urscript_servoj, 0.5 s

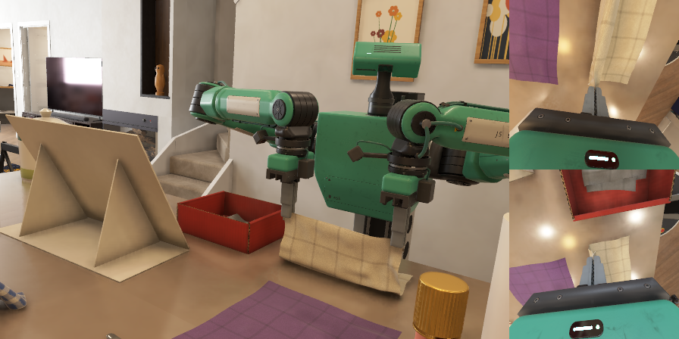R joints 108 14 -95 85 -73 91 -20, 593 13 1031, -1 0 -100, -100 1 1, 2. L joints 109 45 -97 98 104 -95 -38, 595 241 1030, 0 0 -100, -100 1 0, 2. Torso joints 551. Base. Camera 1329 427 1286, -81 -55 -20, -57 82 6
servoj([1.8779, 0.2500, -1.6534, 1.4807, -1.2719, 1.5897, -0.3431]) # right
rq_move(250) # right
servoj([1.9023, 0.7890, -1.6893, 1.7117, 1.8097, -1.6554, -0.6657]) # left
rq_move(250) # left
set_torso([0.551])
set_base([0.000, 0.000, 0.0000])

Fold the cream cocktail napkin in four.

servoj([1.8649, 0.2445, -1.6602, 1.4605, -1.2851, 1.5821, -0.3604]) # right
rq_move(255) # right
servoj([1.8873, 0.7784, -1.6920, 1.6904, 1.7959, -1.6453, -0.6775]) # left
rq_move(255) # left
set_base([0.000, 0.000, -0.0003])
